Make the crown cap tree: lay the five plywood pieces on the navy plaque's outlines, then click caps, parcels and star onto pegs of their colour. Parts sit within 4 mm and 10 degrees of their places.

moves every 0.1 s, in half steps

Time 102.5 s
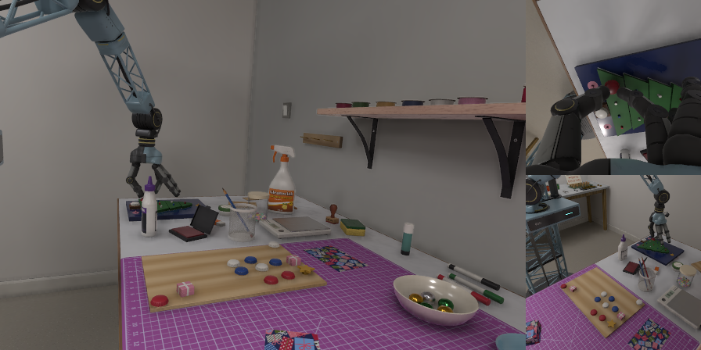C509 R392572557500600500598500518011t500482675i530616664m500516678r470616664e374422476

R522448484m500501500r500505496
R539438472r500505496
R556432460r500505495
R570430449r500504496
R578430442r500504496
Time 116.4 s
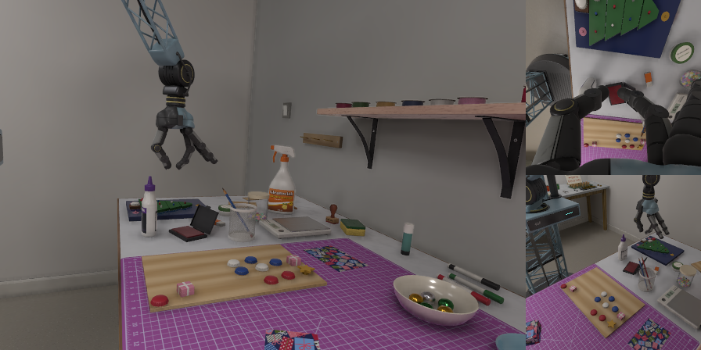C509 R432535511500600500587500550013t500480676i530625657m500517678r470625657e393387437

R580470417
R582478416500496500500
R582484416500496500500
R581494414498494501500
R581500414
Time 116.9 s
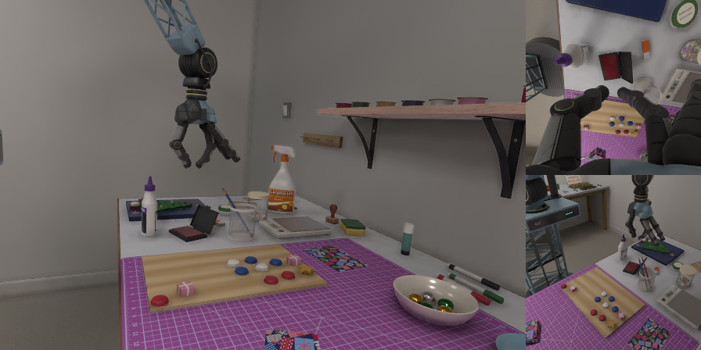C509 R452530490499600500585500553013t500480676i530625657m500517678r470625657e400383424

R581510414500496500500
R582518416499496498500
R580528417499494498500
R578536419
R577546420500496500500
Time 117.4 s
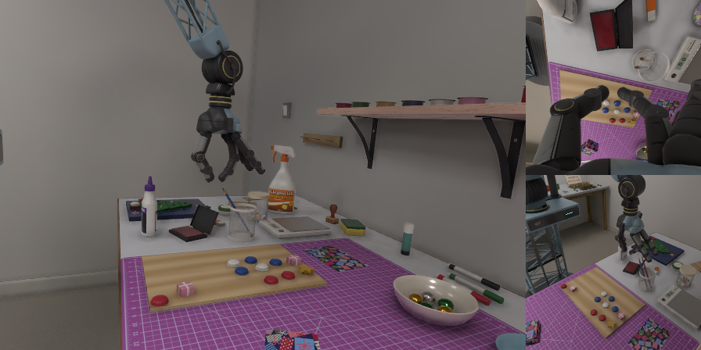C509 R472537470500600500583500556013t500480676i530625657m500517678r470625657e411384417

R573554423500496500500
R568564427500494500500
R565570430
R561576436499496498500
R558582441499496498500
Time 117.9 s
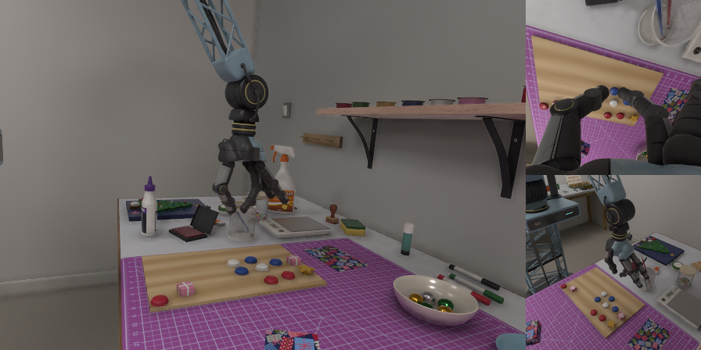C509 R489554452499600500580500560013t500480676i530625657m500517678r470625657e428393413

R550584448499496498500
R544582454499496498500
R532570464
R522558476
R513540483
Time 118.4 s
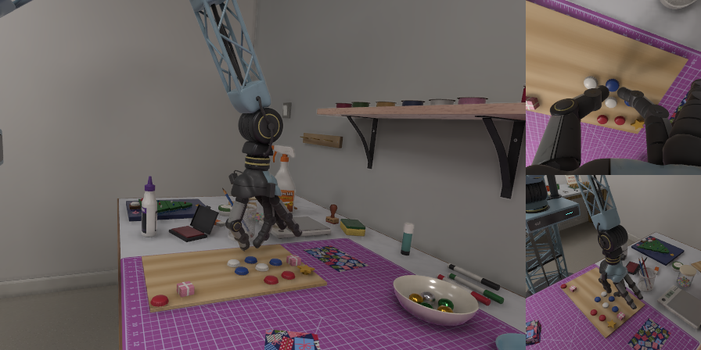C509 R498570444500600500579500562013t500480676i530625657m500517678r470625657e442405412

R508524491
R503510497
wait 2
R500498500
hold
R500502500500498500500
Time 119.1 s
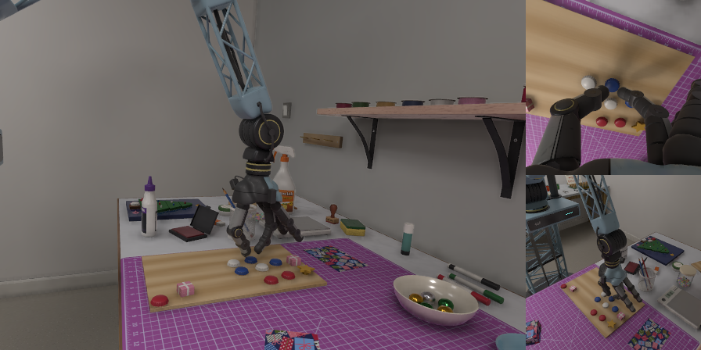C509 R499574442500600500579500562013t500480676i530625657m500517678r470625657e444407413

R501506502
R501510502
R501512502
R500512500
R500512500
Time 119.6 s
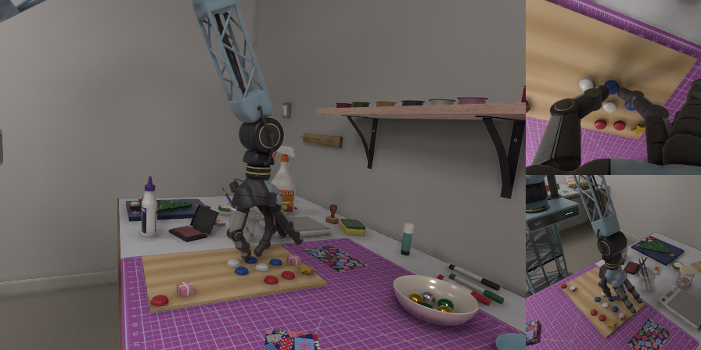C509 R499576443500600500578500562013t500480676i530625657m500517678r470625657e445409413

R499512498
R500498500
hold
Rt500499501
hold
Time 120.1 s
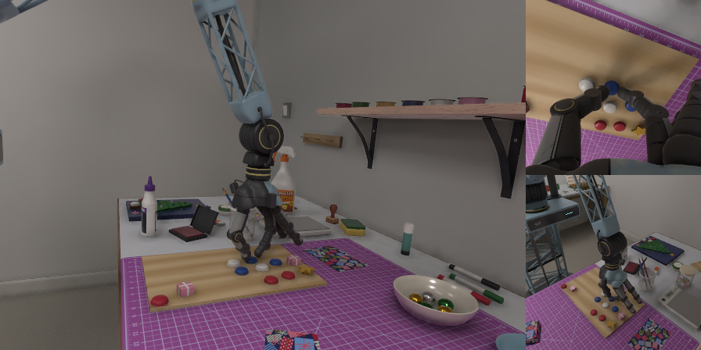C509 R499576443500600500578500562013t500481676i530625657m500517678r470625657e446409413

R500500500
hold
Rt500501500m500499500
Rt500505500m500496500
Rt500505500m500495500
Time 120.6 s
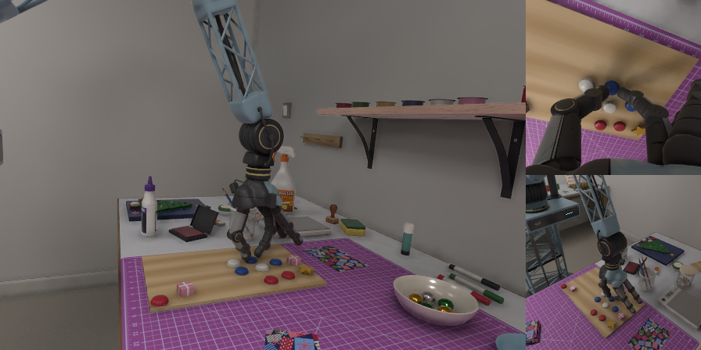C509 R499576443500600500578500562013t500481676i530625657m500517678r470625657e445409413

Rt500505500m500495500
Rt500506500m500495500
Rt500506500m500500499
Rt500503499i500499501m500496499
Rt500505497i500496503m500491496r500498502
Ri500493506r500495505
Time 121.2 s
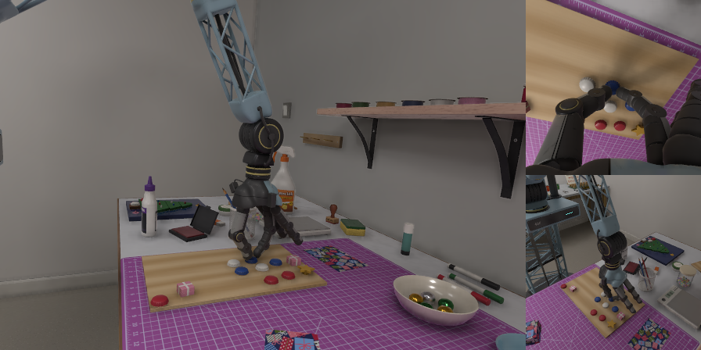C509 R499576443500600500578500562006t500485677i530624658m500515679r470624657e445409413

R500496500t500506497i500493506m500490496r500493506
R500488500i500492506m500489496r500492507
R498476501t500508497i500492506m500488495r500492506
R495464504i500492506m500487495r500492506
R489450510i500492505r500493505
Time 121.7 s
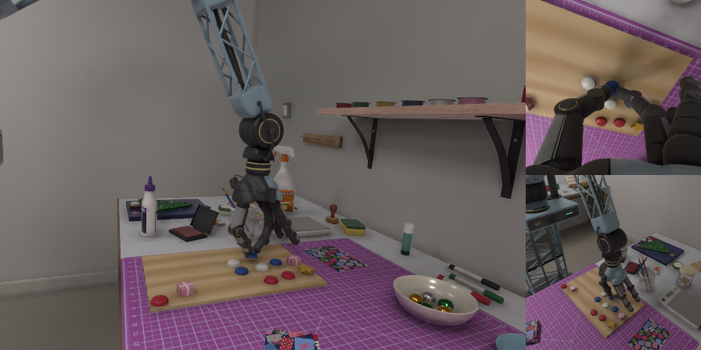C509 R499572443500600500578500562006t500485676i530612667m500514678r470611668e443406412

R485438518i500492505
R473428526i500492505
R465418535i500492505r500501499
R454414545
R447418556501498502500
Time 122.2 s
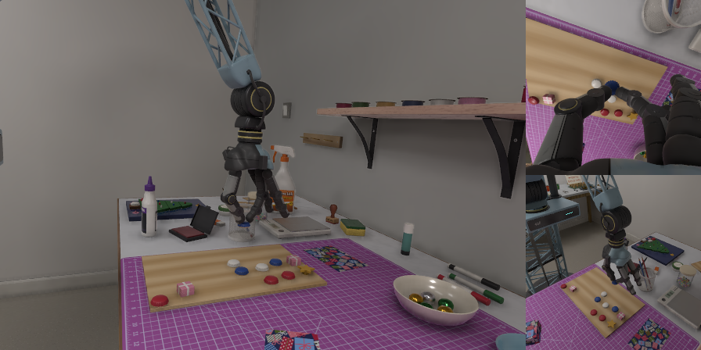C509 R491554450501600500578499562006t500485676i530601674m500514679r470604673e430394412

R439426563
R434432566
R428442570
R423452574
R423462578
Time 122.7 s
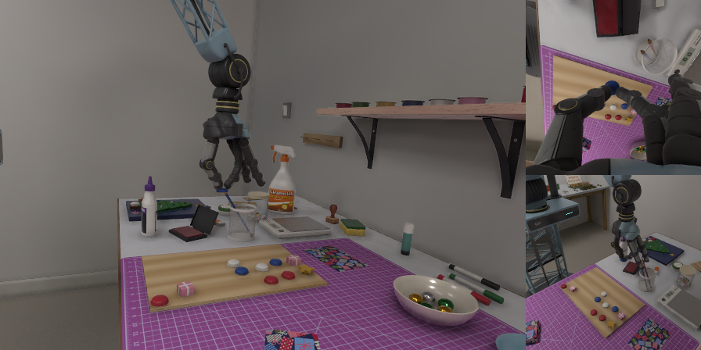C509 R476539465500600500578500563006t500485676i530599675m500514679r470603673e414385414

R421468579
R420478582
R420486582500498500500
R418494582
R418500582
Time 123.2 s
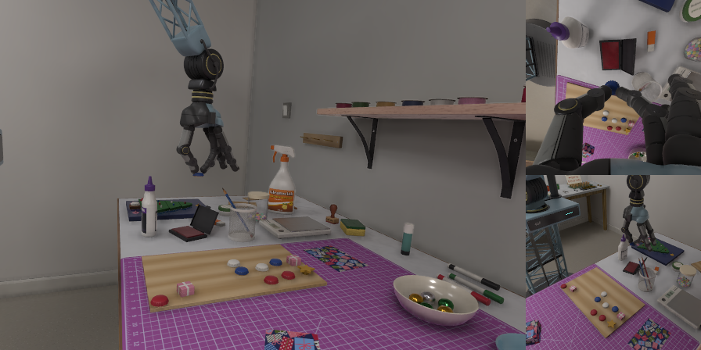C509 R456533485500600500577500563006t500485676i530599675m500514679r470603673e403382422

R417508580
R420516582
R420522582
R419528580501498502500
R420536577
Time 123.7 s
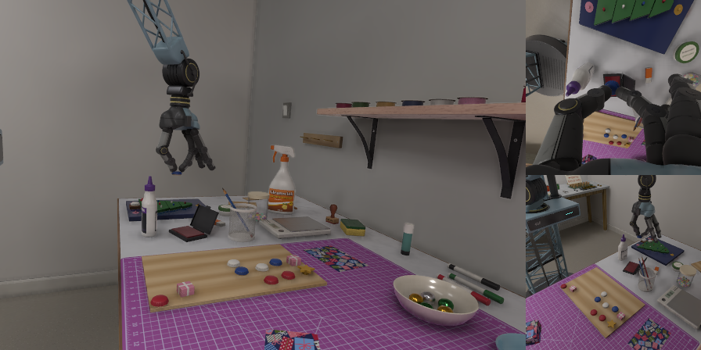C509 R433537507500600500577500564006t500485676i530599675m500514679r470603673e396386434

R424542576
R427550573
R427554573
R430560568
R434564566
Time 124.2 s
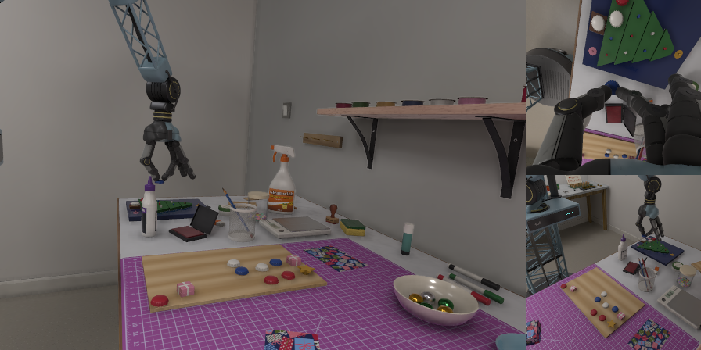C509 R416548524499600500577501564006t500485676i530599675m500514679r470603673e391396450

R440568560502498499500
R446570554
R457562542
R468554532
R479538520
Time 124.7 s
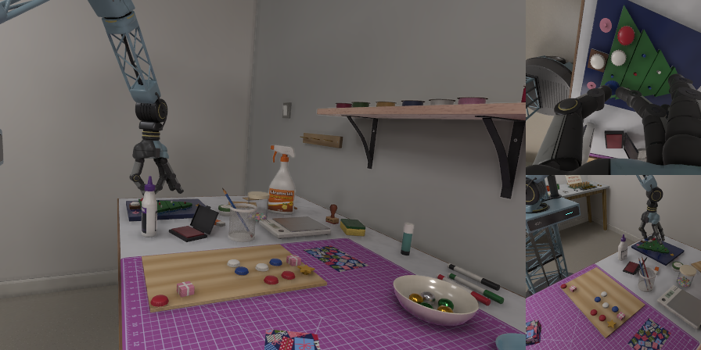C509 R402565538500600500576501565006t500485676i530599675m500514679r470603673e386409464

R489526510
R495510504
hold
hold
R500506500
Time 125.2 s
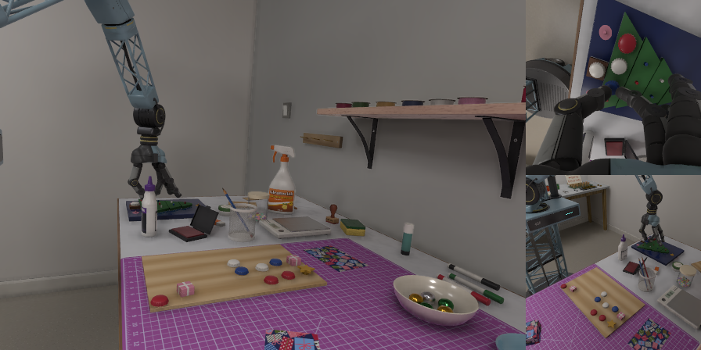C509 R400569539500600500576500565006t500485676i530599675m500514679r470603673e385411466

R500512500
R500514500
R500510500
R500508500
R499510498
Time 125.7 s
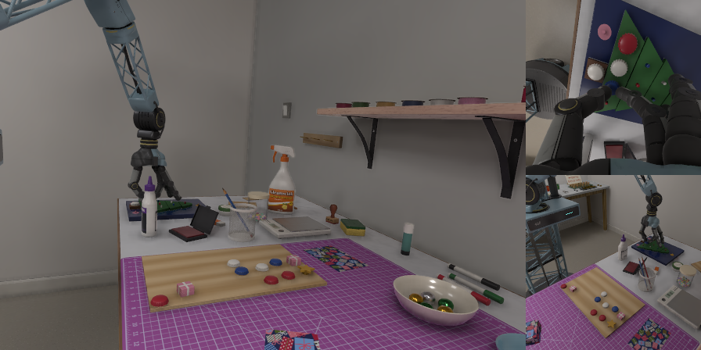C509 R401572539500600500576500565006t500485676i530599675m500514679r470603673e386413467

hold
hold
R500508500t500509496i500500499m500485493
R500514500t500511495m500482492
R500522500t500512495i500499500m500481492
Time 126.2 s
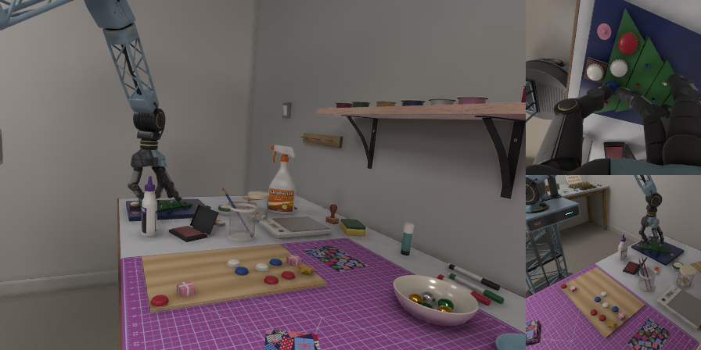C509 R401572539500600500576500565006t500485676i530599674m500514678r470603673e386414467

R497528499i500496501
R497534499i500496502
R497540499
hold
Rt500508497i500502499m500488495r500506496
Rt500506498i500507496m500492497r500509494
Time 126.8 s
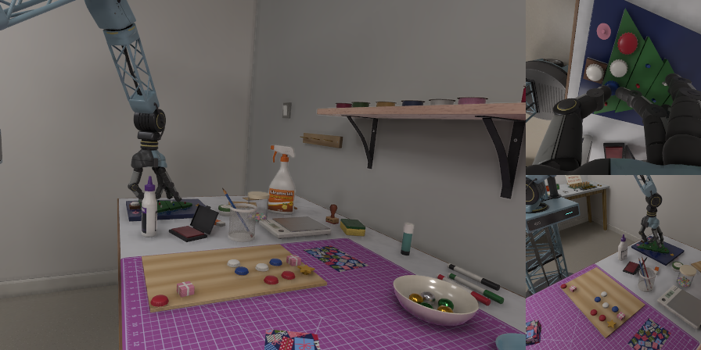C509 R401573539499600501576500565006t500484675i530595676m500514678r470603673e386414468

Ri500511494r500511492
R497538499i500512494m500491498r500511492
R497532499499500498500t500505499i500510495m500492498r500510493
R497520499t500501500i500512493m500496500r500507495
R497510499t500497501i500514490m500501501r500514489
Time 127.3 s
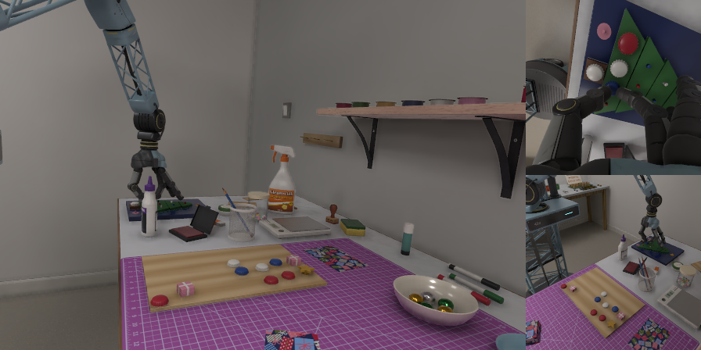C509 R401573539500600500576500565007t500485675i530611668m500515677r470613667e386414468

R497504499t500496501i500512491m500503501r500509492
R499494498t500495501
R499484498t500494501i500505495m500504501r500505496
R502468493t500496501i500503497m500502501
R506454487t500499500
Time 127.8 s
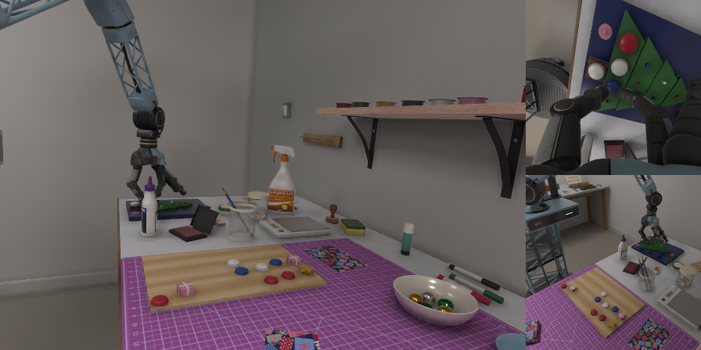C509 R400570539500600500576500565015t500480676i530623658m500518678r470624657e385412466

R511436475
R516424465t500501500m500499500
R519414449
R523410437498498501500
R530412425
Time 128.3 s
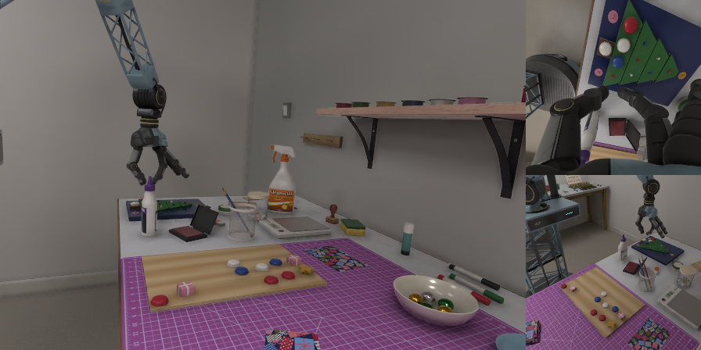C509 R404553530500600501576499565014t500480676i530624657m500518678r470625657e385397452

R534418417498498501500
R535428410498498501500
R538436405
R540446398498498501500
R542456393
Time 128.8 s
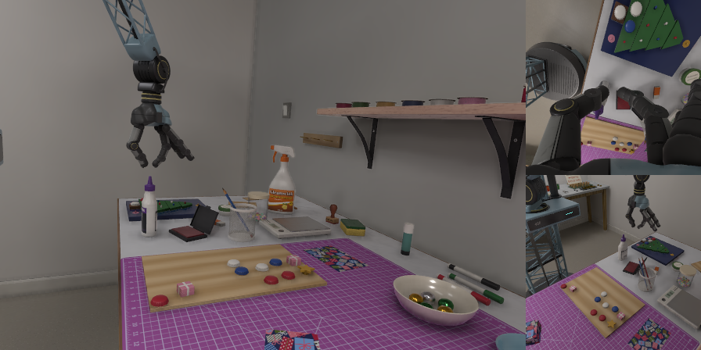C509 R413533506500600501575500567014t500480676i530624657m500517678r470625657e386381430

R542466391498498501500
R542474391498498501500
R543484389498498501500
R544494386498498501500
R544502386
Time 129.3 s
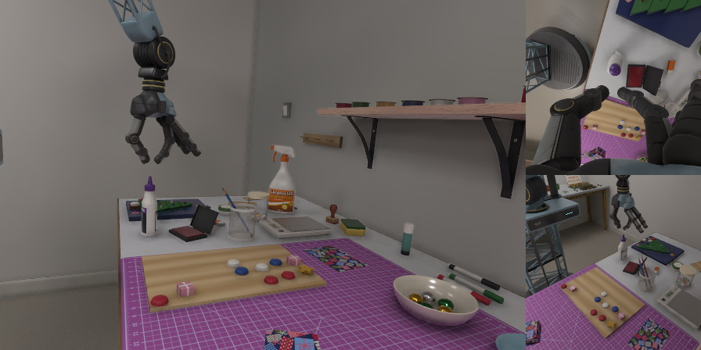C509 R424528479500600501573500568014t500480676i530624657m500517678r470625657e386372411

R543508389500498500500
R543516389
R543524389498498501500
R542530391498498501500
R541534394
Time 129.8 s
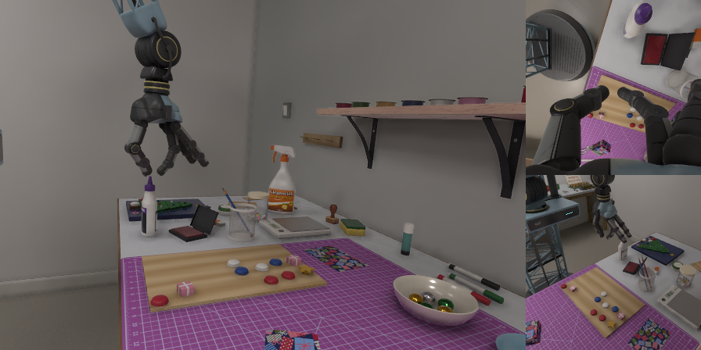C509 R435532451499600501572500569014t500480676i530624657m500517678r470625657e389370400

R541540394497498499500
R541544396497498499500
R540550398
R538554399500498500500
R539558401
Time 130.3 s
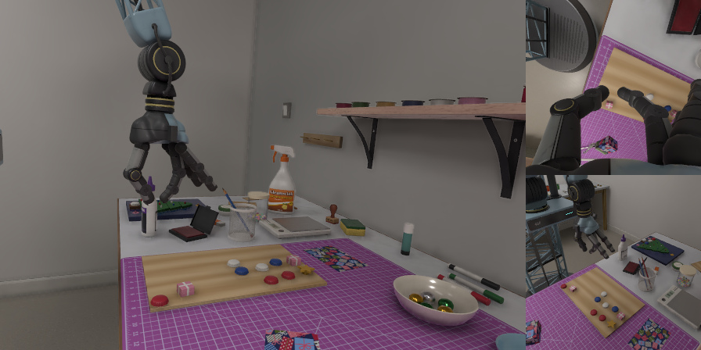C509 R444542428499600500571500570014t500480676i530624657m500517678r470625657e400372396

R537562401499498498500
R536566406499498498500
R535568408
R532570413497498499500
R530570420497498499500
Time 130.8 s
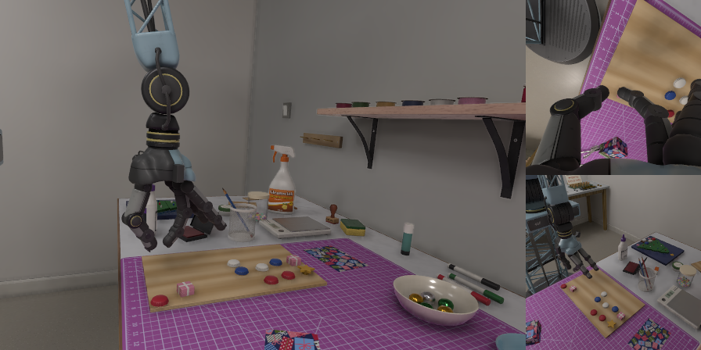C509 R454558404499600501570500572014t500480676i530624657m500517678r470625657e421381389

R525564435
R521556449
R513542464
R506528479
R503516491
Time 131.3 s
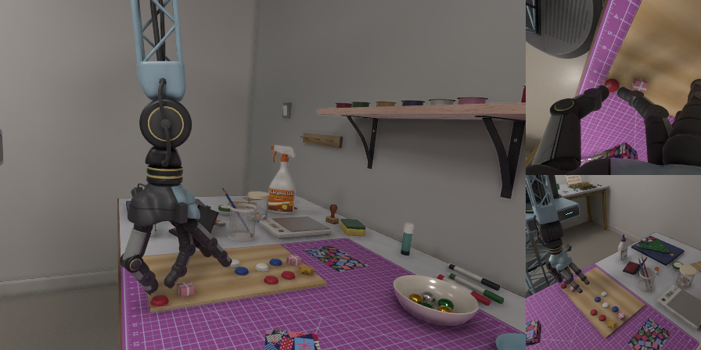C509 R459572391500600500569500572014t500480676i530624657m500517678r470625657e436391384

hold
R500502500500498500500
hold
hold
hold
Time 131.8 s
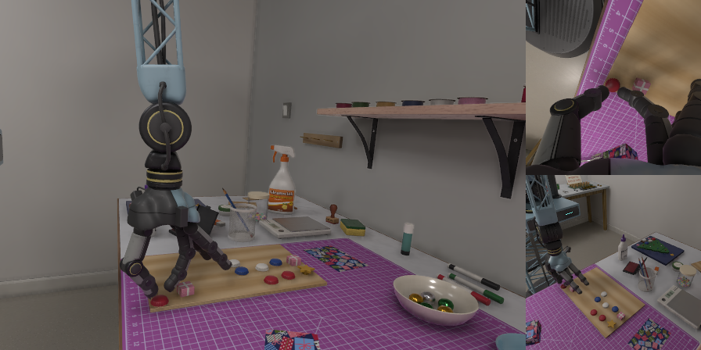C509 R460574390500600500569500573014t500480676i530624657m500517678r470625657e437391384

R501504502
R501508502
R501512502
R500512500
R500512500
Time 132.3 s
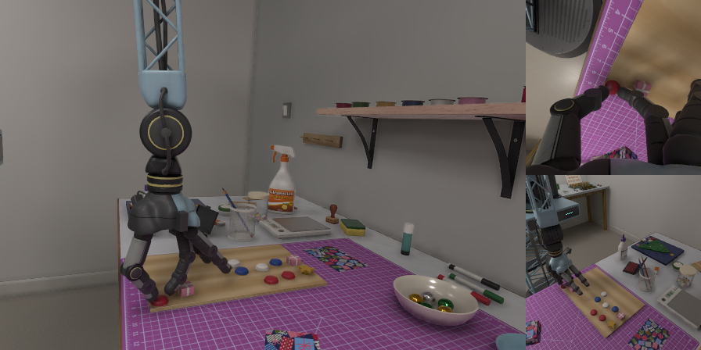C509 R460576390500600500569500573014t500480676i530624657m500517678r470625657e439393385

R500512500
R500512500
R500498500
hold
hold
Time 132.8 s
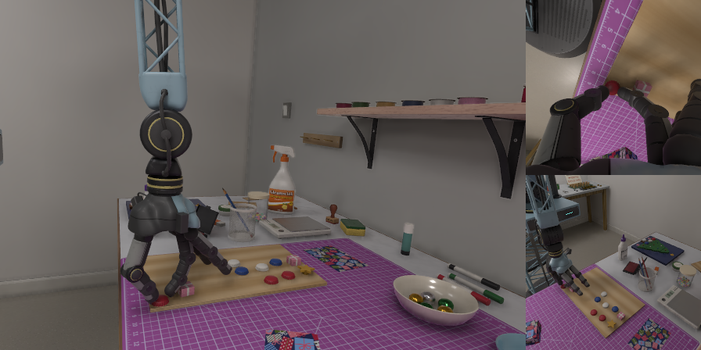C509 R460577390500600500569500573013t500481676i530624657m500517678r470625657e440394385

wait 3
Rt500501500m500497499
Rt500504500m500494499
Rm500494500
Rt500505500
Rt500505500m500494500
Rt500505500m500493499
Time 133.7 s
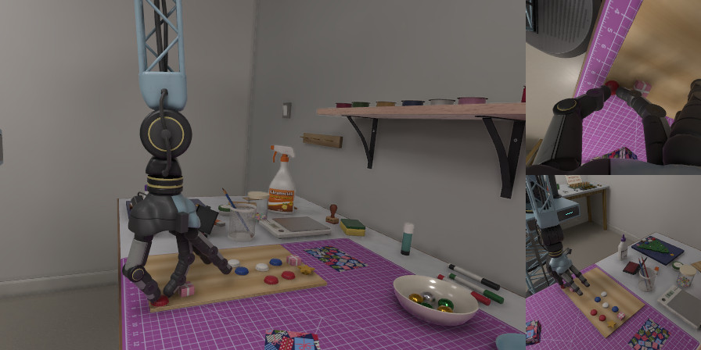C509 R460576390500600500569500573006t500484676i530624657m500514679r470625657e440394385

Rt500501500m500497499
Rt500503498i500498501m500493497r500498502
Rt500506497i500493506m500489495r500494505
Rt500507497i500493506m500488495r500493506
Ri500492506m500487494r500492506
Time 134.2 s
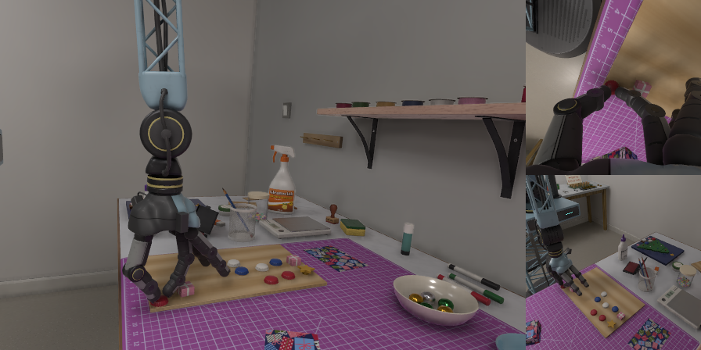C509 R460576390500600500569500573005t500484676i530619662m500513679r470619662e440393385

R498494501t500508497i500492506r500492506
R499486503i500492506r500492506
R496472508i500492505r500492505
R494460515i500492505r500492505
R491446524500502500500i500492505r500492505
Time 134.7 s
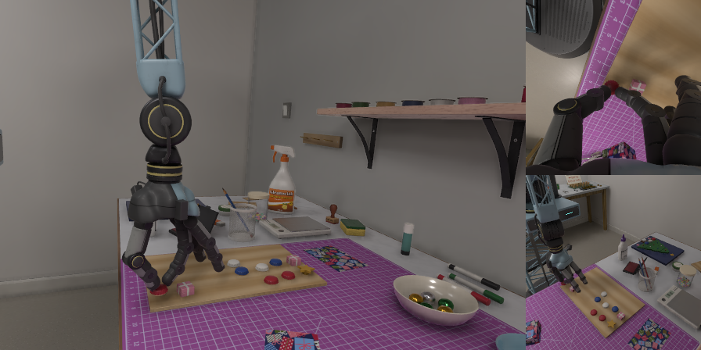C509 R459570392500600500569500573005t500484676i530607670m500513678r470607670e435390385

R487436536i500492505r500492505
R481428551i500492504r500492505
R475422565500502500500i500493503r500494503
R471418577
R469420584i500496502r500498501
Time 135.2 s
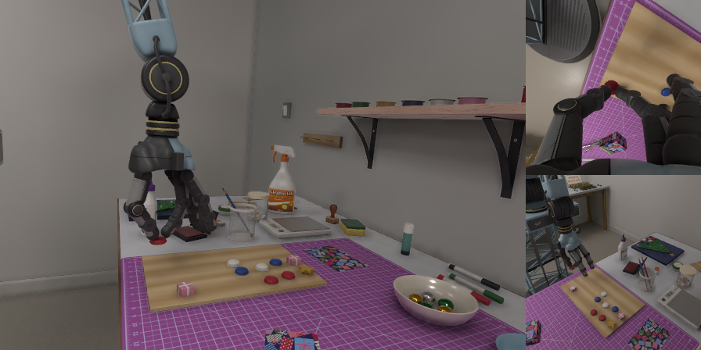C509 R453551407500600500570500571005t500484676i530597675m500513678r470598675e414377390

R467424591501502502500r500497501
R466430594
R463434599500502500500
R462440601500502500500
R461446604
